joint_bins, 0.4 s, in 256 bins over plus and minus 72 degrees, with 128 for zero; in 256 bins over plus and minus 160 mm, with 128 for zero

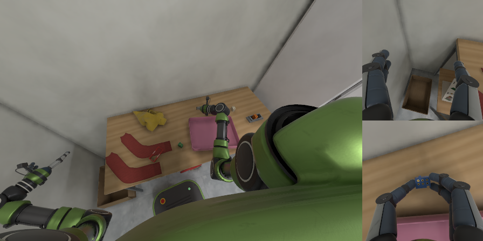R joints 31 5 98 50 -75 60, 603 -417 76, 66 -23 -71, -33 -95 0, 25, tips 0 -21 144, 12 21 146, -12 21 147. L joints 58 12 98 69 -104 35, 518 549 172, 86 8 -51, 8 -100 -2, 126, tips 0 75 145, 12 -74 147, -12 -74 147. Torso joints 608. Base. Camera 98 -26 821, 51 -21 -84, -37 -93 0

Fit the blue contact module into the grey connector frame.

145 125 133 123 140 145 21 128 128 128 128 128 128 128 128 128 128 128 128 128 128 128 255 128 128 128 128 128 128 128 128 128 128 128 128 128
